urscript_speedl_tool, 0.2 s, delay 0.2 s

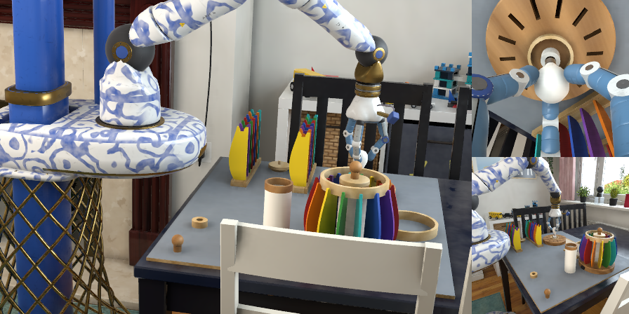R 325 531 1781, 0 100 1, -100 0 -8, 29, tips 0 -21 146, 20 12 146, -20 12 146. Base. Camera 640, 1 29 96, 100 -4 0

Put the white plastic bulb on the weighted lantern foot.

speedl(in_tool([0.000, 0.001, 0.007, 0.00, 0.00, 0.00]), a=5)
rq_move(229)
set_thumb([0.000, 0.000, 0.000])
set_index([-0.005, 0.007, -0.004])
set_middle([0.000, 0.000, 0.000])
set_base([0.000, 0.000, 0.00])
